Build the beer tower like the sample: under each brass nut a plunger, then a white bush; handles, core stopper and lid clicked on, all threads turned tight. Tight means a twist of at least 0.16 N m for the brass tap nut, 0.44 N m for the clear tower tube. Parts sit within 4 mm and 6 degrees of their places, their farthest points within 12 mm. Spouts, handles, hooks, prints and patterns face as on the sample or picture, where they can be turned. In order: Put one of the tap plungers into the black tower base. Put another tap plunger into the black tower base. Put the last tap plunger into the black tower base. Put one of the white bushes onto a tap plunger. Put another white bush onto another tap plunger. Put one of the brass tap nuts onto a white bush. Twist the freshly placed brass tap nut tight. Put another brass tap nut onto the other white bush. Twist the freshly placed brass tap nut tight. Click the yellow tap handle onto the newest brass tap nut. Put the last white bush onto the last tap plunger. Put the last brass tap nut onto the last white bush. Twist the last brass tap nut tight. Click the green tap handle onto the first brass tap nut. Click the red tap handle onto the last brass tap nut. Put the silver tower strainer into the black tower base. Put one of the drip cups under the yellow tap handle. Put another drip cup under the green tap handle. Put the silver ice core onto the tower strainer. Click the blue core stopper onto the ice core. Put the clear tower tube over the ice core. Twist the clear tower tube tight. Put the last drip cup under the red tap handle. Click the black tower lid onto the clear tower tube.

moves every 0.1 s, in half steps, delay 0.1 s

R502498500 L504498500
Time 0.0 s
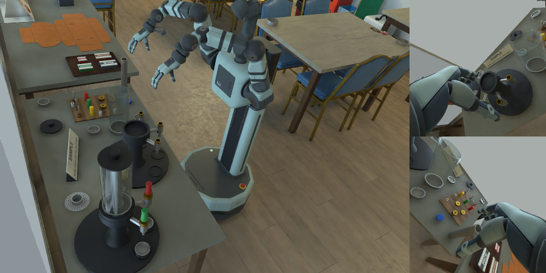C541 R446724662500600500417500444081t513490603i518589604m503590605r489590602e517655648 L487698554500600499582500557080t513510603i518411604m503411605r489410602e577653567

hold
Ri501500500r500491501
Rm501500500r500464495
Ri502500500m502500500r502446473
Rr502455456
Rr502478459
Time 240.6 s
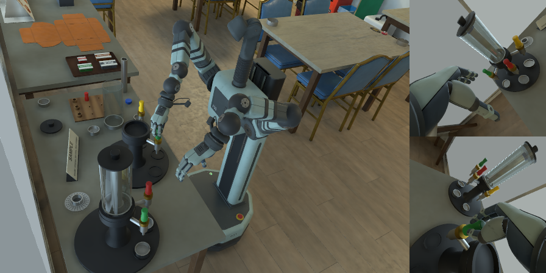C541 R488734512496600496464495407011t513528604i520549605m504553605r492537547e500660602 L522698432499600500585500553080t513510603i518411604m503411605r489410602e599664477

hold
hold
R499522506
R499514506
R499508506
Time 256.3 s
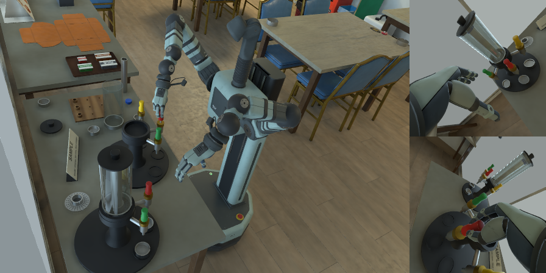C541 R487731539503600498481498402013t513525604i520550605m505550605r492537547e490667633 L522698432500600500585500553080t513510603i518411604m503411605r489410602e599664477

hold
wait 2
R502500504
R500500504
R500500504
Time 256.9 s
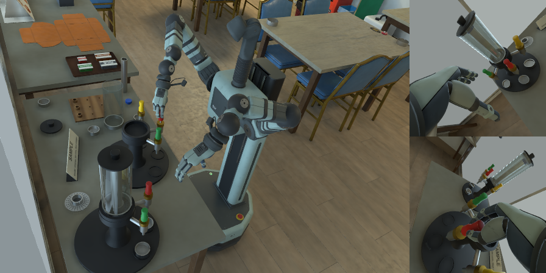C541 R487731540503600498481498402013t513525604i520550605m505550605r492537547e490667633 L522698432500600500585500553080t513510603i518411604m503411605r489410602e599664477

hold
hold
R502506502t500511497i499497499m500492496r500499501
R502514502t501514496i499496499m500491496
R502518504t501515495i499495498m500489495
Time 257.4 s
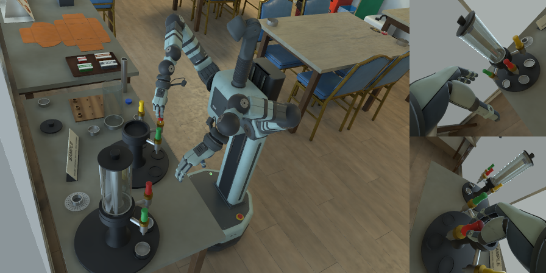C541 R487732540503600497481498402013t513525604i520550605m505550605r492536547e490668633 L522698432500600500585500553080t513510603i518411604m503411605r489410602e599664477

R502518504i500496499
R502522504t500515495i499495498m499488494r500500499
R502526504t501518494i499495498m499487494
R499528506502500498500t501520493i499494498m499486493
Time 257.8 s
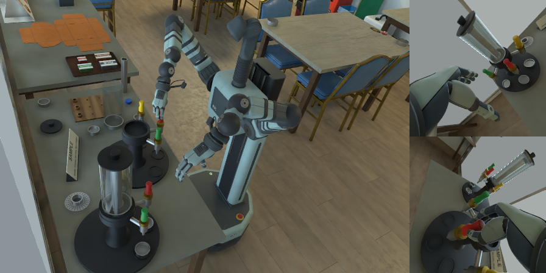C541 R487734539502600496481497402012t512525604i520549605m505550605r492536547e489668633 L522698432500600500585500553080t513510603i518411604m503411605r489410602e599664477

R499530506t502521493i499492497m500488496
R499530506
hold
R499522506
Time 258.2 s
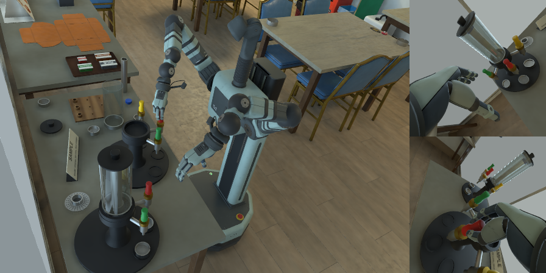C541 R487734539502600495481496402012t513525604i520548604m506551605r492536546e489668633 L522698432500600500585500553080t513510603i518411604m503411605r489410602e599664477

R501514506
R501508506
R501504506
hold
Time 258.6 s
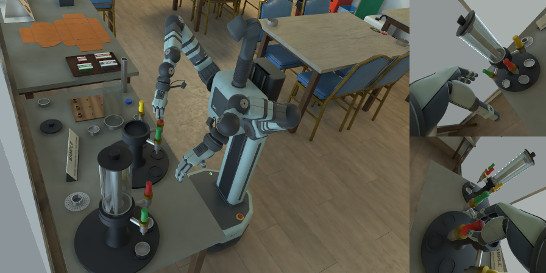C541 R487734539503600497481497402011t513526604i520548605m506551606r492536546e489668633 L522698432500600500585500553080t513510603i518411604m503411605r489410602e599664477

hold
R502500504
R502496504
hold
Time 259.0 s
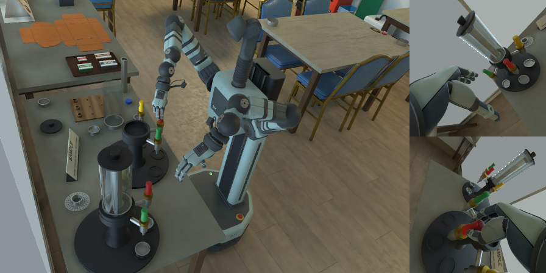C541 R487734539503600497481498402011t513526604i520549605m506551607r492536546e490668633 L522698432500600500585500553080t513510603i518411604m503411605r489410602e599664477

R502496504t501514496i498494498m499489495r500501500
hold
Rt501515495
Rt501517494i498492497m499488494
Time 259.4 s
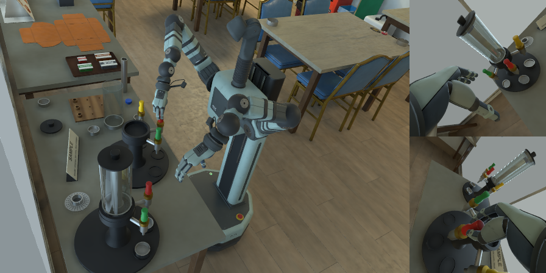C541 R487734540503600497481498402012t513526604i520549605m506551607r492537546e490668633 L522698432500600500585500553080t513510603i518411604m503411605r489410602e599664477

Lr500501500
Li501500500m501500500r500517501
Li502500500r501544490
Lm502500500r502554465
Lr502539456
hold
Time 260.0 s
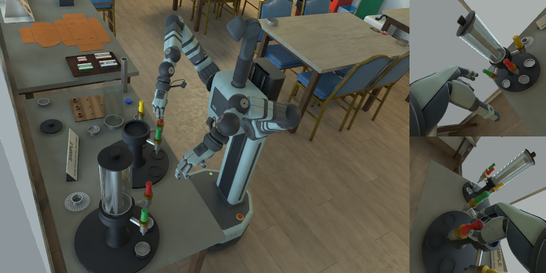C541 R487734540503600497481498402012t513526604i520549605m506551606r492537546e490668633 L522698432500600500585500553080t513510603i519411604m505411605r491461583e599664477

hold
Lr500501495
Rt501513496i499494498m499491496 L501500506t500499500i500504501m500502500r500499496
Rt500504499i500498499m500497499 L496510520t500495501i500508501m500505500
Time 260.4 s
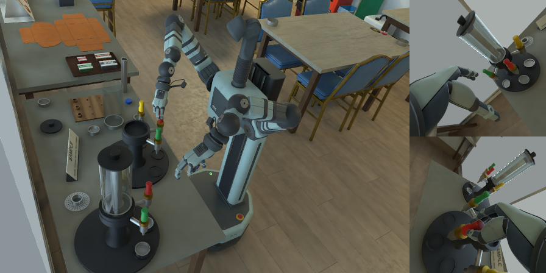C541 R487734540503600497481498402012t513526604i520549605m506551606r492537546e490668633 L522698432500600500585500553080t513511603i520411604m505411605r492467558e600664477

Rt500499500i500501500m500501500 L491524535t500492501i500511501m500508500e509514487
L488538553t500492501i500507500m500510500e514522479
R500494502t500499500i499501500m500501500 L485548563t500494500i500504500m500510500e512528473
R500478502t500499500m500501500e500500502 L485542557t500495500i500504500m500505500e504526476
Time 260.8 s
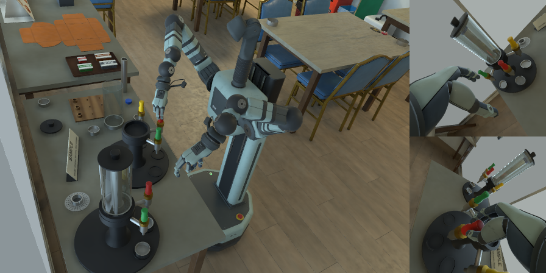C541 R487733540503600497481498402015t513524605i520551605m506553607r492537546e490667633 L519704440500600500585500553069t513502604i520422605m505420605r492466556e603668473

R502462502t500497500i500502500m500503500 L489530541t500495500m500504500e499518484
R502452504t500493499i500507499m500508499r500499502 L496516524500502500500t500494501
R499450506t500491499i500510499m500509499r500499504 Lt500481500i500508500m500510499r500500498
R486456519500506500500t500494500m499506499r500499504 Lt500498500i500501500m500501500r500500499
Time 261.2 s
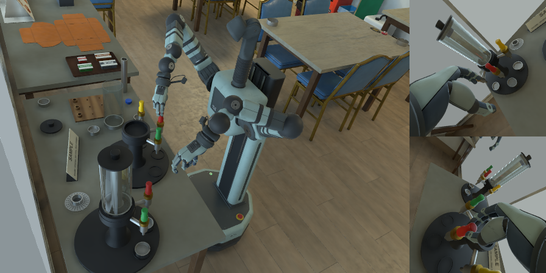C541 R487726540503600497481498402024t513520604i520556605m506557606r492536547e492666635 L517710447500600500585500553058t513496605i520426605m505425605r492466556e603671471

R471460536500510502500t500499500i500504500r500499504 Lt500502499i500499500r500500501
R451454556502514502500i500500501r500499504 Lr500500501
R440444569502516502500r500499504 L500498504
R438442573502518500500r500499503e506514545 Lt500502500
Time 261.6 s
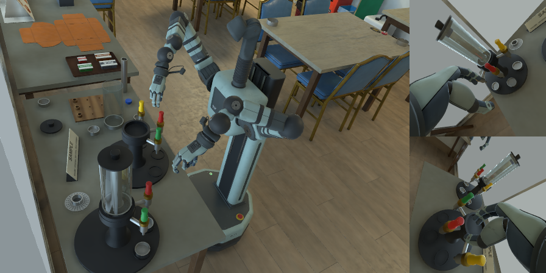C541 R479716548502600498474498404032t513517604i520562605m505561605r492535553e496666644 L517710447500600500585500553056t513495604i520426606m505426605r492466556e603671471

R438442573502518500500r500499502e495522536
R436444575502518502500e496518528
R433446577502518502500e500512520
R436448575502518502500e507502513
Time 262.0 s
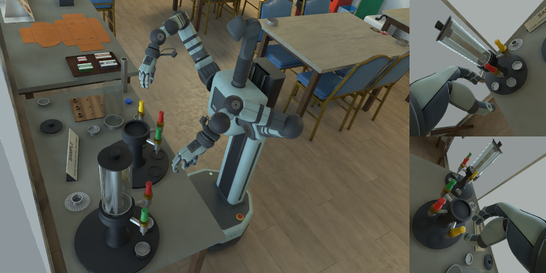C541 R466704563501600498461499408031t513517604i520561606m505561605r492534555e496670650 L517710447500600500585500553057t513496604i520426606m505426605r492466555e603670471

R435450577502520502500e514492505
R438452575504520502500
R440454573504520500500
R447462562502516502500
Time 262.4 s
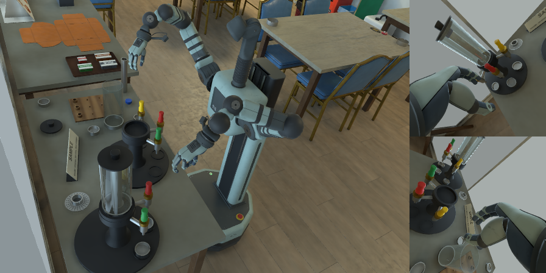C541 R452694579500600499449500414031t513517604i520561606m505561605r492534555e499667651 L517710447500600500585500553057t513496604i520426606m505426605r492466555e603670471

R460472545
R480484524502504500500
R495494510502502500500
hold
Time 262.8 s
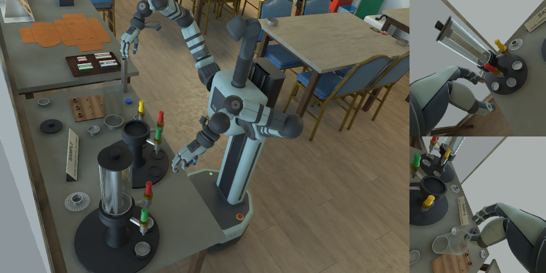C541 R445689588500600500444500417031t513517604i520561606m505561605r492534555e501665649 L517710447500600500585500553057t513496604i520426606m505426605r492466555e603670471

hold
hold
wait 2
R502500498
hold
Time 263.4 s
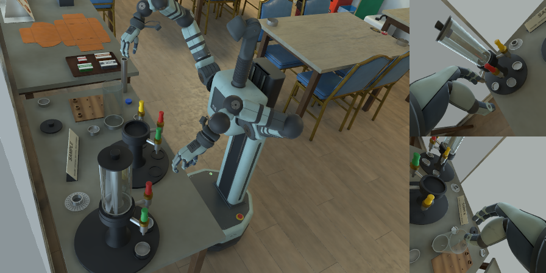C541 R445690588500600500444500417031t513517604i520561606m505561605r492534555e501665649 L517710447500600500585500553057t513496604i520426606m505426605r492466555e603670471

hold
hold
B503497500
B510489500
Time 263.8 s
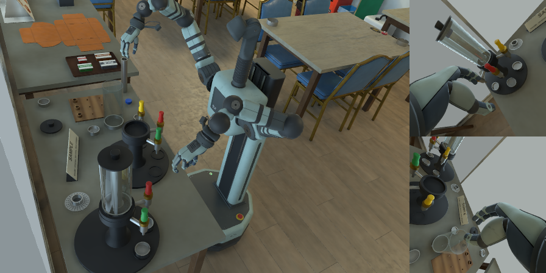C541 R445690587500600500444500417031t513517604i520561606m505561605r492534555e500665650 L517710447500600500585500553057t513496604i520426606m505426605r492466555e602670471

B521478500
B532468500
B539461500
B542458500
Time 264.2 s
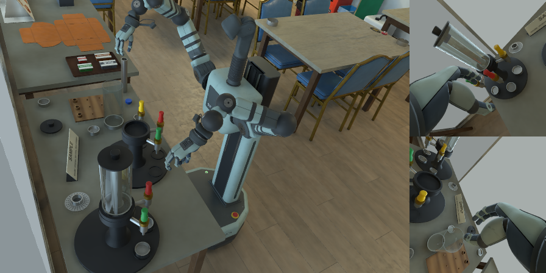C541 R433689591500600501444500417031t513517604i520561606m505561605r492534555e484665654 L505710451499600500585501553057t513496604i520426606m505426605r492466555e586670476

B540460500
B534465500
B525475500
B514486500
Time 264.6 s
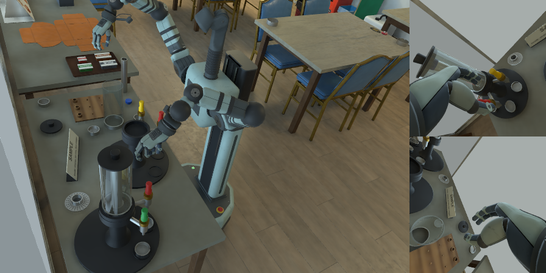C541 R409690598501600500444501417031t513517604i520561606m505561605r492534555e465665660 L481710457500600500585500553057t513496604i520426606m505426605r492466555e567671482

hold
hold
hold
hold
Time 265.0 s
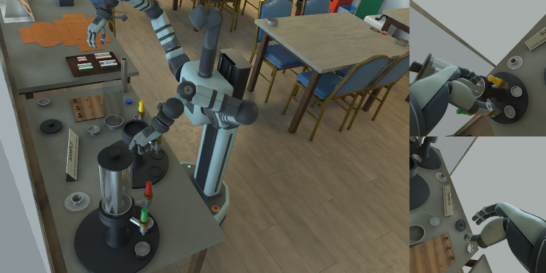C541 R409689598500600500444500417031t513517604i520561606m505561605r492534555e464665661 L481710458499600500585500553057t513496604i520426606m505426605r492466555e566671482

R492504503
hold
hold
hold
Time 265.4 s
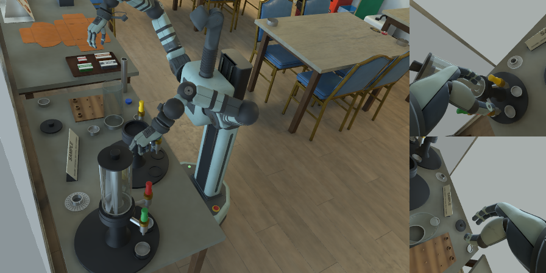C541 R407690598500600500444501417031t513517604i520561606m505561605r492534555e463665660 L479710458500600500585500553057t513496604i520426606m505426605r492466555e565670482

hold
hold
L480512504
L455524506
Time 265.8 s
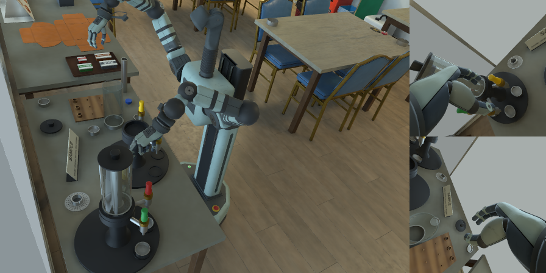C541 R408689598500600500444500417031t513517604i520561606m505561605r492534555e463665660 L480710458500600500585500553057t513496604i520426606m505426605r492466555e564670482

L433542506
L421554507
L417562509500502500500
L419568509
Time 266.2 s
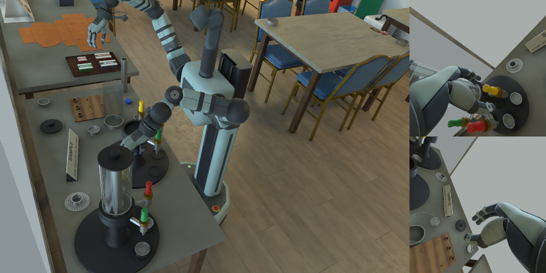C541 R407690598500600500444500417031t513517604i520561606m505561605r492534555e463665660 L465720459500600500585500553057t513496604i520426606m505426605r492466555e550670481

L423572508500502502500
L423574506
L425574504500502502500
L427576504
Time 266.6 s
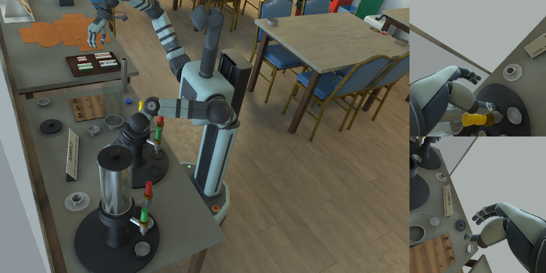C541 R408690598500600500444500417031t513517604i520561606m505561605r492534555e463665660 L448735460500600500586500552057t513496604i520426606m505426605r492466555e534675481

L430578502
L432580502500502500500
L434582502
L434584502500502502500
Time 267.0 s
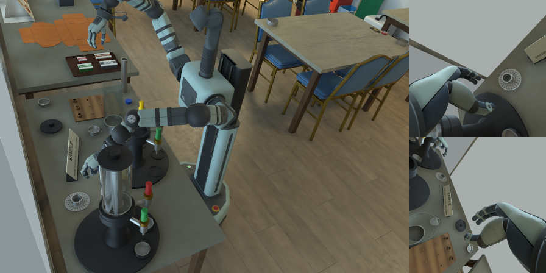C541 R407690598500600500444500417031t513517604i520561606m505561605r492534555e463665660 L433752460501600500586499550057t513496604i520426606m505426605r492466555e518684483

L436584501
L440584501500502502500
L446586501
L454586500
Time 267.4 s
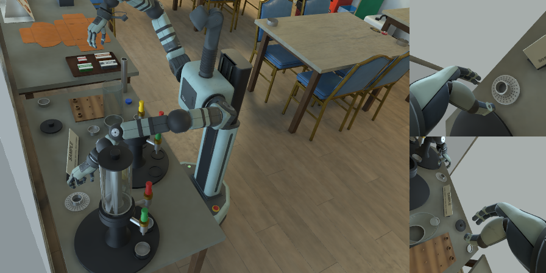C541 R407690598500600500444500417031t513517604i520561606m505561605r492534555e463665660 L419770461500600500587500549057t513496604i520426606m505426605r492466555e503699488

L470574501
L488552501
L500526500
hold
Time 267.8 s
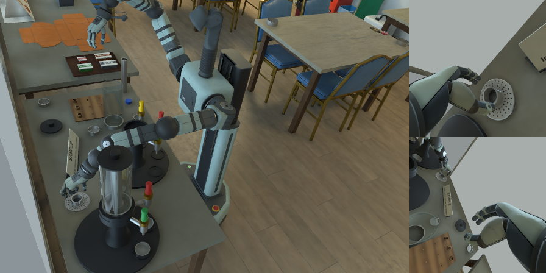C541 R407690598500600500444500417031t513517604i520561606m505561605r492534555e463665661 L413784461500600500587500549057t513496604i520426606m505426605r492466555e498709491

hold
hold
hold
hold
L504498498
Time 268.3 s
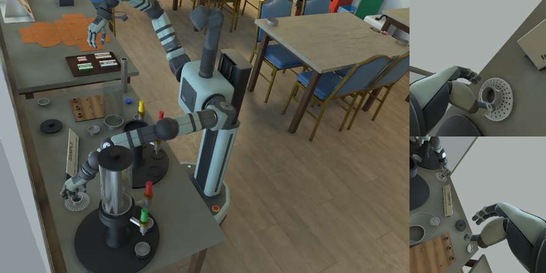C541 R407690598500600500444500417031t513517604i520561606m505561605r492534555e463665660 L413784461500600500587500549057t513496604i520426606m505426605r492466555e498709491

hold
L504498498
hold
hold
hold
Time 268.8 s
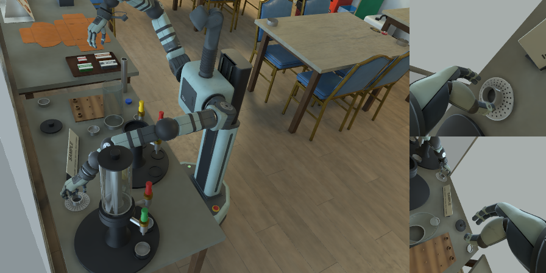C541 R407690598500600500444500417031t513517604i520561606m505561605r492534555e463665660 L413784460500600500587500549057t513496604i520426606m505426605r492466555e498709491

L506514499
L508530497502502500500
L508538499
L506534499500500500500t500498500i500501500m500502500
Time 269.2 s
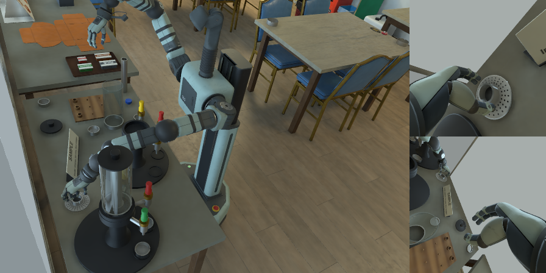C541 R407690598500600500444500417031t513517604i520561606m505561605r492534555e463665660 L414789460500600500588500548057t513496604i520426606m505426605r492466555e498712490

L504522500t500494500i500504500m500505500
Lt500491500i500508500m500509500
L502500502t500489500i500510500m500511500
Lt500490500i500511500m500510500
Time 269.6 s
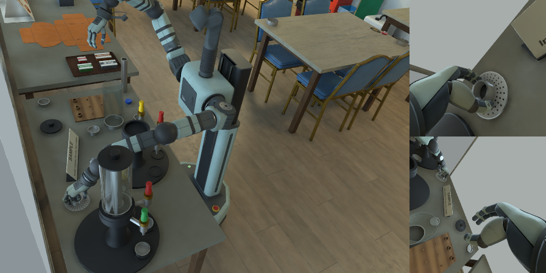C541 R407690598500600500444500417031t513517604i520561606m505561605r492534555e463665660 L414792460500600500587500549042t513488604i520433606m505433605r492466555e497714490

Lt500497500i500500499m500501500
Lt500492499i500500499m500502499r500500498
L502496500t501485498i500502499m500504498
L502480500t501487498i500504500r500500497e502498498
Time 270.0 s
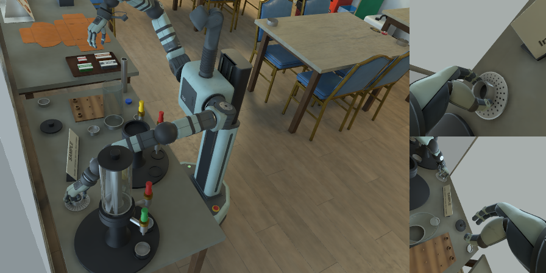C541 R407690598500600500444500417031t513517604i520561606m505561605r492534555e463665660 L414792460500600500587500549039t513486604i520434605m505434605r492466554e497714490

L504458502500502500500t501486498i499508500m500509498
L511432513500512500500m500510498r500500498
L518414528500524500500i499508499r500500498
L525404538500530500500t500486497r500500498
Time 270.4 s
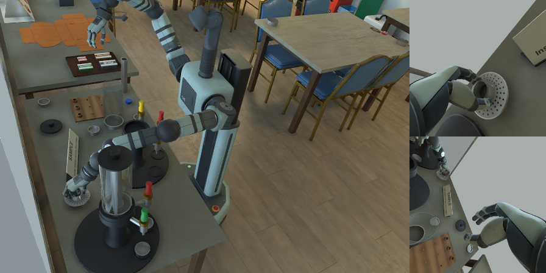C541 R407690598500600500444500417031t513517604i520561606m505561605r492534555e464665660 L415780463500600500591500541038t513486605i520435606m505435605r492466552e502704487

L532404547500532500500
L538408553500530500500r500500498
L540412555500530500500
L543416560500530500500e551446490
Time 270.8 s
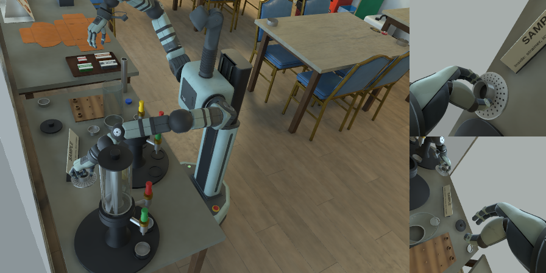C541 R407690598500600500444500417031t513517604i520561606m505561605r492534555e463665660 L422761473500600500598500520038t513486604i520436605m505435605r492466549e512688485

L547420562500528500500t501485497i500506499r500499498
L549422564502528500500
L553426567502528500500
L555432567500528500500
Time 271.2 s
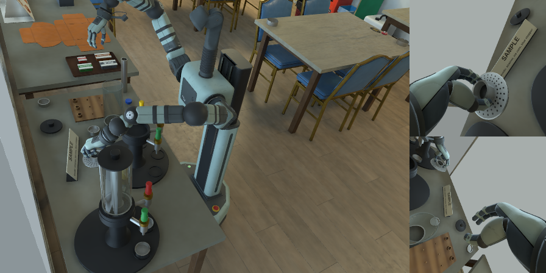C541 R408690598500600500444500417031t513517604i520561606m505561605r492534555e463665660 L432745487500600500600500500038t513486604i520436605m506435605r492465548e525678483

L556434569500528500500i499506499r500499499
L558438571500528498500
L560444573500528498500
L564450576500530500500
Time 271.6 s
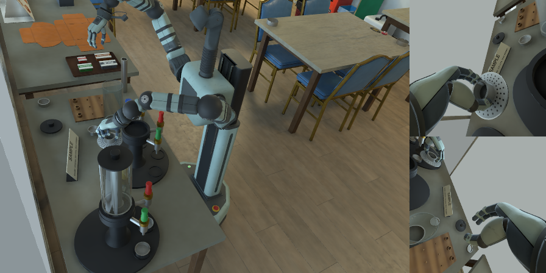C541 R408690598500600500444500417031t513517604i520561606m505561605r492534555e463665660 L444733502500600500598500479038t513486604i520436605m506435605r492464547e536670485

L568458576500530500500
L570470576502532500500e541494493
L568486574502532498500e535502491
L555510559500528500500e521506490
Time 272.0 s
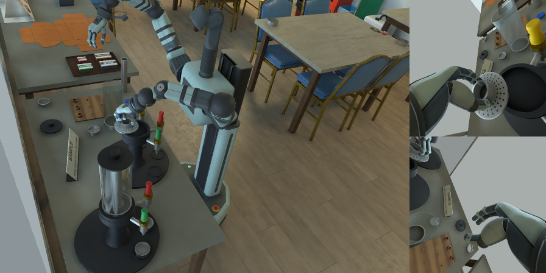C541 R408690598500600500444500417031t513517604i520561606m505561605r492534555e463665660 L458727518500600500591500458038t513486604i520436605m506435605r492464547e545668484

L539530541500522500500
L520536522
L509536509
L504522502
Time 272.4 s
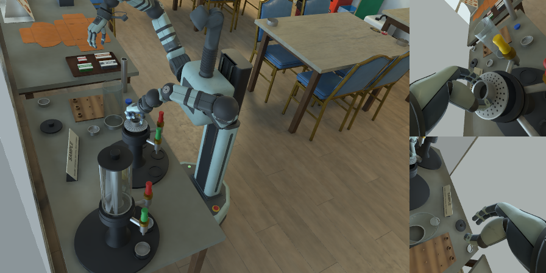C541 R407690598500600500444500417031t513517604i520561606m505561605r492534555e463665660 L463734523500600500586500449038t513486604i520436605m506435605r492464547e546670482

hold
hold
hold
L502502502502502498500
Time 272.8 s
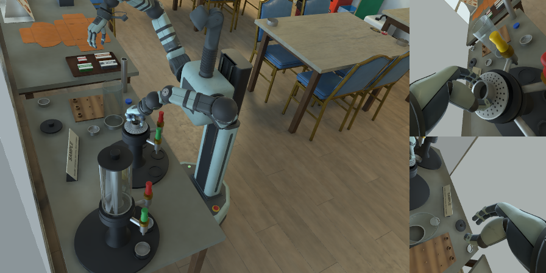C541 R408690598500600500444500417031t513517604i520561606m505561605r492534555e463665660 L463735524500600500586500449038t513486604i520436605m506435605r492464547e546670482

L501508506504502498500
L503514506t502485497
L504514502
L502510500
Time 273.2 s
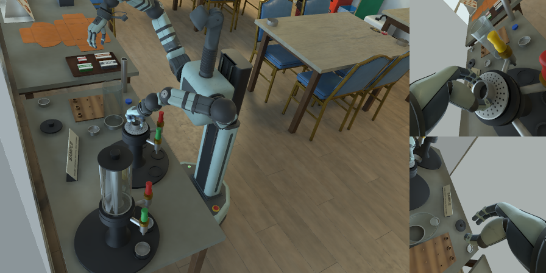C541 R407690598500600500444500417031t513517604i520561606m505561605r492534555e463665660 L463737524501600502586500448038t513486604i520435605m506435605r492464547e545671481

L502508500
L502506500
L502506500
hold
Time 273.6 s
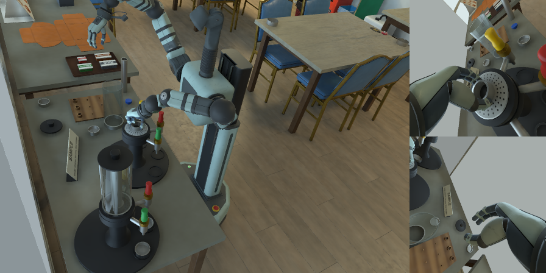C541 R407690598500600500444500417031t513517604i520561606m505561605r492534555e463665660 L463739524501600502586500448038t514486604i520435605m506435605r492464547e544672481

hold
hold
L502510500
L502520500t500489499i499505500m500506499
L504518500t500496500i500502500m500502500
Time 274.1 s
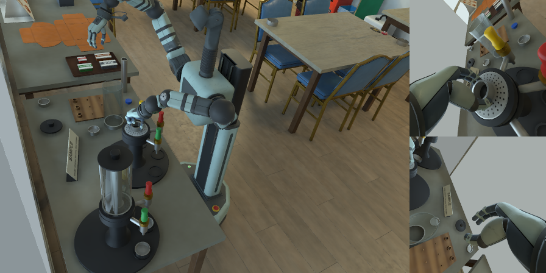C541 R408690598500600500444500417031t513517604i520561606m505561605r492534555e463665660 L463741524501600502586500448038t514486604i520435605m506435605r492464547e543673480

L502506500t500501500i500499500m500499500
hold
Li500499500m500499500
Lt500501500i500499500m500499500
Lt500503500i500497500m500497500
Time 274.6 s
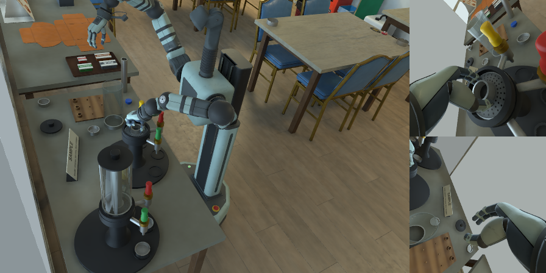C541 R408690598500600500444500417031t513517604i520561606m505561605r492534555e463665660 L463743524501600502586500448043t514489604i520433605m506433606r492464547e543673480

Lt500507500i500494500m500494500r500501502
Li500494500r500502505
Lt499504500r500502507
hold
Lr500500504
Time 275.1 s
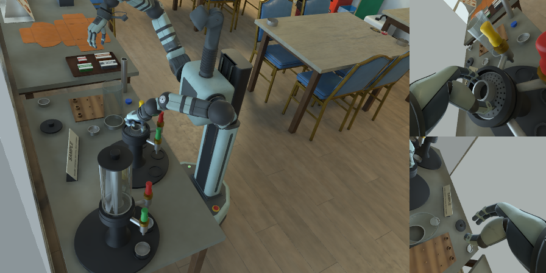C541 R408690598500600500444500417031t513517604i520561606m505561605r492534555e463665660 L463743524501600502586500448054t513494604i520427605m506427606r492466552e543673480

hold
hold
R488516503500504500500t500503501i500496500m500496500 L502482500r500500501
R471536508498508502500t500504501i500494500m500495500 L502466498500498500500
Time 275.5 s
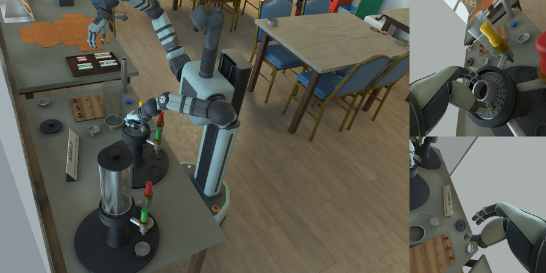C541 R407691598500600500443500418031t513517604i520560606m505561605r492534555e463666661 L463741524501600502586500448055t513495604i520427605m506427606r492466555e543673480

R453560512498516502500t500504500m500495500 L501462492500494500500
R443574515496522502500t500501500i500498500m500499500 L500468480500490500500
R439582515496526502500t500507498i500496499m500496499 L496462453498484500500
R439582513496526504500t499501500i500499500m500499500 L492454429498478500500
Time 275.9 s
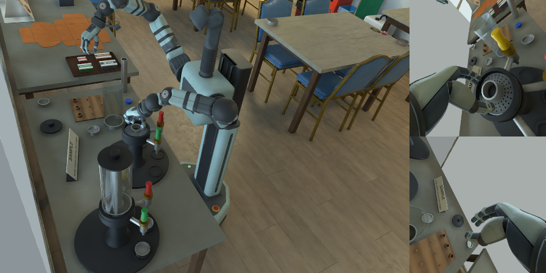C541 R395706601499600498432498427022t513521604i520555605m505556605r492534555e457673665 L462734520501600502589500454055t513495604i520427605m506427606r492466555e547671481

R439582513498526504500t500503499i500498499m500498499 L491444415500474500500
R439582513498526504500t501509498i500496499m500495498r500500498 L493442411500472500500
R439582515498526504500t500500501i500501500m500501500r500500501 L491442411498472500500
R437582515498526506500m500501501r500500501 L489442411498474500500e503492508
